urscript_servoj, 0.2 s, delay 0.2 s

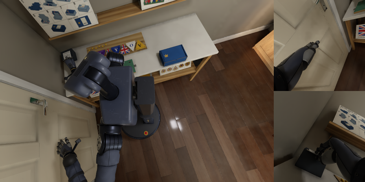R joints 28 21 -24 55 -76 -70 113, 651 -501 829, 48 -75 -46, 17 -44 88, 1, tips 15 38 125, 24 53 126, 6 55 126, -10 40 66, -22 39 60. L joints 40 84 -60 134 45 -45 44, 424 277 892, 7 -2 -100, -94 34 -7, 29, tips 55 -104 74, 26 -143 97, 4 -153 102, -17 -145 98, -40 -123 85. Torso joints 678. Base. Camera -128 178 1806, 9 -32 -94, -99 1 -10
servoj([0.4837, 0.3741, -0.4148, 0.9644, -1.3178, -1.2175, 1.9642]) # right
rq_move(252) # right
set_thumb([0.015, 0.038, 0.125]) # right
set_index([0.024, 0.053, 0.126]) # right
set_middle([0.006, 0.055, 0.126]) # right
set_ring([-0.010, 0.040, 0.066]) # right
set_little([-0.022, 0.039, 0.060]) # right
servoj([0.6986, 1.4705, -1.0558, 2.3391, 0.7782, -0.7925, 0.7674]) # left
rq_move(178) # left
set_thumb([0.055, -0.104, 0.074]) # left
set_index([0.026, -0.143, 0.097]) # left
set_middle([0.004, -0.153, 0.102]) # left
set_ring([-0.017, -0.145, 0.098]) # left
set_little([-0.040, -0.123, 0.085]) # left
set_torso([0.678])
set_base([0.000, 0.000, 0.0000])

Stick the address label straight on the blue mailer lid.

servoj([0.4849, 0.3738, -0.4150, 0.9605, -1.3172, -1.2159, 1.9661]) # right
rq_move(255) # right
set_thumb([0.017, 0.054, 0.119]) # right
set_index([0.022, 0.046, 0.122]) # right
set_middle([0.005, 0.045, 0.120]) # right
set_ring([-0.010, 0.040, 0.061]) # right
set_little([-0.020, 0.040, 0.054]) # right
servoj([0.6993, 1.4690, -1.0553, 2.3387, 0.7790, -0.7944, 0.7667]) # left
set_thumb([0.056, -0.105, 0.074]) # left
set_middle([0.004, -0.153, 0.101]) # left
set_ring([-0.017, -0.144, 0.098]) # left
set_base([0.000, 0.000, -0.0004])
